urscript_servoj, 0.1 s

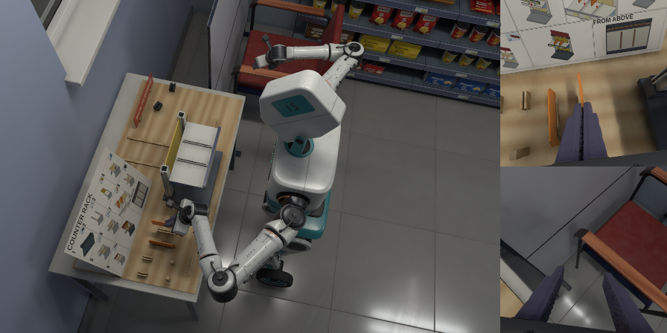R joints 93 120 -99 133 -124 76 73, 283 -572 154, 29 -41 -87, -81 -59 0, 60. L joints 101 60 -119 124 -127 61 77, 492 259 109, 50 0 -87, 1 -100 0, 2. Torso joints 384. Base. Camera 176 748 1792, 3 -43 -90, -98 -20 7
servoj([1.6152, 2.0927, -1.7220, 2.3295, -2.1644, 1.3247, 1.2654]) # right
rq_move(135) # right
servoj([1.7648, 1.0540, -2.0686, 2.1626, -2.2158, 1.0617, 1.3381]) # left
rq_move(252) # left
set_torso([0.384])
set_base([0.000, 0.000, 0.0000])

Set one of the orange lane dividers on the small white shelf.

servoj([1.6160, 2.0939, -1.7198, 2.3306, -2.1626, 1.3261, 1.2640]) # right
servoj([1.8768, 1.0169, -2.0220, 2.1869, -2.0684, 1.1479, 1.3179]) # left
rq_move(255) # left
set_base([0.000, 0.000, -0.0004])
